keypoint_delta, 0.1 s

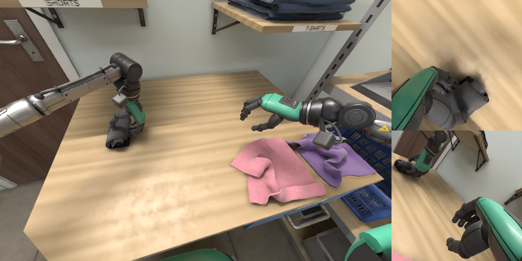R 179 310 331, -33 90 29, -68 -44 59, 30, tips 15 24 124, 21 70 125, 4 69 125, -13 71 122, -28 72 109. L -242 385 354, -73 67 -11, -67 -74 -10, 44, tips 15 -18 124, 21 -76 125, 4 -76 126, -13 -77 122, -27 -78 109. Base. Head -12 36. Camera 1233, 3 73 68, 100 -4 0

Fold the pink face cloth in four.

R500500500503502497497498503t500500500i500499500m500500500r500500500l500500500 L509498502486485498514516503t500511500i500490500m500490500r500490500l500490500 B500500500
